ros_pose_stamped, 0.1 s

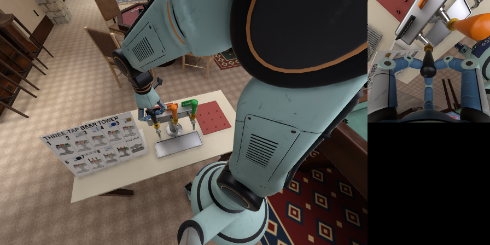R 374 143 344, 0 0 -100, -100 -4 0, 25, tips 0 -21 132, 17 10 131, -18 10 132. Base. Camera 29 177 788, 46 -26 -85, -49 -87 0
pose: {position: {x: 0.3739, y: 0.1429, z: 0.3444}, orientation: {x: -0.722, y: 0.692, z: 0.000, w: 0.003}}
gripper: {position: 0.0251}
thumb: {thumb_x: 0.0000, thumb_y: -0.0213, thumb_z: 0.1317}
index: {index_x: 0.0171, index_y: 0.0100, index_z: 0.1312}
middle: {middle_x: -0.0180, middle_y: 0.0099, middle_z: 0.1323}
base: {forward: 0.0000, left: 0.0000, turn_left: 0.000}

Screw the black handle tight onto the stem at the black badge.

pose: {position: {x: 0.3747, y: 0.1425, z: 0.3444}, orientation: {x: -0.536, y: 0.844, z: 0.004, w: 0.001}}
gripper: {position: 0.0102}
thumb: {thumb_x: 0.0000, thumb_y: -0.0183, thumb_z: 0.1297}
index: {index_x: 0.0101, index_y: 0.0070, index_z: 0.1272}
middle: {middle_x: -0.0080, middle_y: 0.0049, middle_z: 0.1263}
base: {forward: -0.0001, left: 0.0000, turn_left: 0.000}
